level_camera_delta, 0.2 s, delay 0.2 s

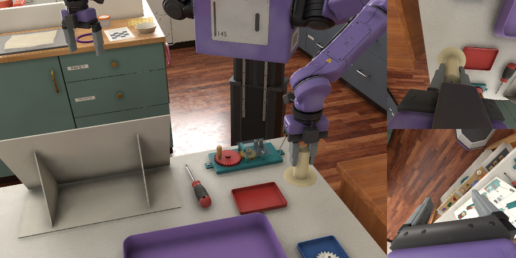R -356 405 1159, 0 100 0, 90 0 -43, 94. L 240 604 810, 0 100 2, -100 0 -10, 33. Base. Camera 730, -3 52 85, 100 6 0

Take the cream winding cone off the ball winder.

R500500500500500500500 L525557437498493500490 B500500500
